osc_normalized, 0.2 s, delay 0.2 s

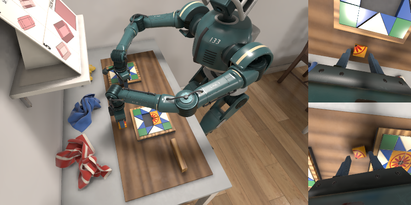R 492 -189 56, 0 0 -100, 17 -99 0, 53. L 583 44 51, 0 0 -100, 16 99 0, 53. Base. Camera 652 602 842, -26 -58 -77, -91 42 -1

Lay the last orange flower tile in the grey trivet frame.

[0.000, 0.000, 0.000, 0.000, 0.000, 0.000, 0.03, 0.003, 0.004, -0.049, 0.000, 0.000, 0.000, 0.04, 0.000, 0.000, 0.000]
